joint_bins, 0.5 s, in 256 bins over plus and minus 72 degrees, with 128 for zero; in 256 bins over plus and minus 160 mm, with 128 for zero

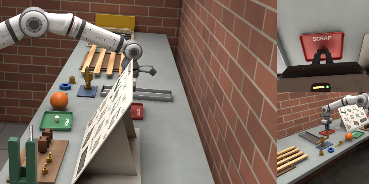R joints -24 58 53 0 69 12, 719 289 35, 0 0 -100, 20 -98 0, 15. Torso joints 452. Camera 1023 -1226 636, -16 93 -33, 98 20 7

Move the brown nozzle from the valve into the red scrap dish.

128 129 128 128 127 128 63 128
